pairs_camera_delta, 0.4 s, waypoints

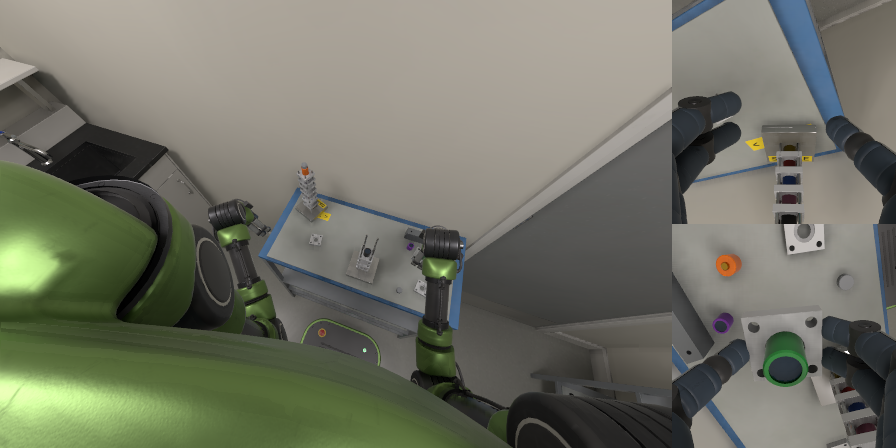R 294 107 765, 0 49 87, -57 72 -40, 46, tips 0 -31 145, 12 32 147, -12 32 147. L -283 -3 836, 24 30 92, -64 -67 38, 58, tips 0 38 145, 12 -37 146, -12 -37 147. Base. Camera 910, 0 -49 -87

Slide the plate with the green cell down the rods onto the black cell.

R: position x=-137 y=-68 z=-94 rotation rx=-0.3 ry=-6.4 rz=-10.7 grip=-15 thumb thumb_x=+0 thumb_y=+9 thumb_z=-2 index index_x=+0 index_y=-6 index_z=-1 middle middle_x=+0 middle_y=-7 middle_z=-1 | L: position x=+0 y=+0 z=+0 grip=+1 thumb thumb_x=+0 thumb_y=+0 thumb_z=+0 index index_x=+0 index_y=+0 index_z=+0 middle middle_x=+0 middle_y=+0 middle_z=+0 | base forward=+0 left=+0 turn_left=+0.0
